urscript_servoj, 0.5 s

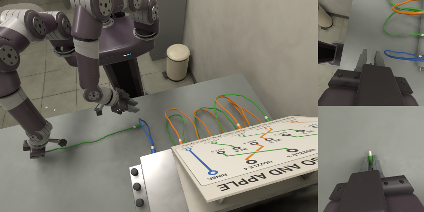R joints 15 55 14 95 95 -33 -30, 460 -425 890, 4 -57 -82, -100 -7 0, 14. L joints -39 47 10 97 148 -56 -25, 386 50 966, -1 58 -81, 100 1 0, 25. Torso joints 782. Base. Camera 777 87 1625, -48 9 -87, 25 97 -4
servoj([0.2698, 0.9572, 0.2363, 1.6522, 1.6637, -0.5746, -0.5203]) # right
rq_move(216) # right
servoj([-0.6876, 0.8135, 0.1668, 1.6872, 2.5780, -0.9823, -0.4390]) # left
rq_move(187) # left
set_torso([0.782])
set_base([0.000, 0.000, 0.0000])

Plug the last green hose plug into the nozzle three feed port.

servoj([0.3715, 0.9735, 0.2267, 1.6183, 1.6063, -0.5497, -0.5681]) # right
rq_move(254) # right
servoj([-0.6964, 1.1411, 0.0596, 1.2717, 2.6714, -1.1660, -0.5032]) # left
